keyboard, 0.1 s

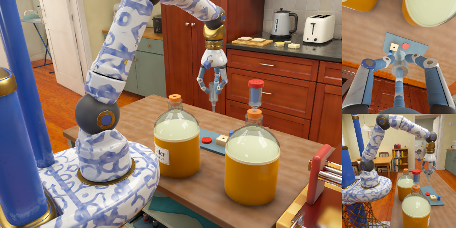R 135 388 1064, 0 100 0, -62 0 78, 28, tips 0 -19 146, 20 12 146, -20 13 146. Base. Camera 1467, -2 41 91, 100 6 0

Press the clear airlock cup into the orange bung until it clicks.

> a12 r18 s9 x15
